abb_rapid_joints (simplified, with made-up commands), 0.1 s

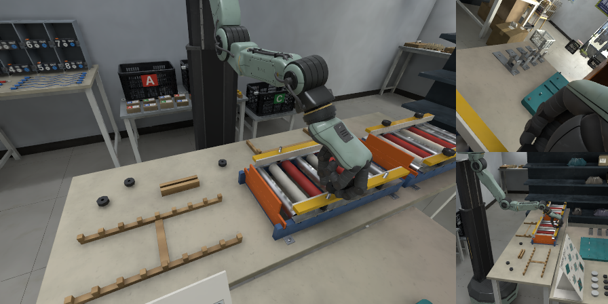R joints -26 25 69 9 -56 -15, 668 338 142, 4 2 -100, 78 62 4, 23, tips 19 34 148, 30 75 149, 9 76 150, -14 52 68. Torso joints 832. Base. Camera 1017 82 487, -81 0 -59, -1 100 2
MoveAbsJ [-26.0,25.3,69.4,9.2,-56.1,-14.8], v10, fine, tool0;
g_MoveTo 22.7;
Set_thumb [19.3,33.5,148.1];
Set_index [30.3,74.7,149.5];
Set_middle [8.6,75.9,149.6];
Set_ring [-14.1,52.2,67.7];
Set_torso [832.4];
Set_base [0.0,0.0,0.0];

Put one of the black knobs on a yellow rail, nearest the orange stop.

MoveAbsJ [-26.1,25.0,69.6,8.6,-55.9,-14.4], v30, fine, tool0;
g_MoveTo 7.9;
Set_thumb [20.4,47.1,144.4];
Set_index [29.4,69.3,148.2];
Set_middle [8.1,69.2,146.9];
Set_ring [-14.1,51.7,67.6];
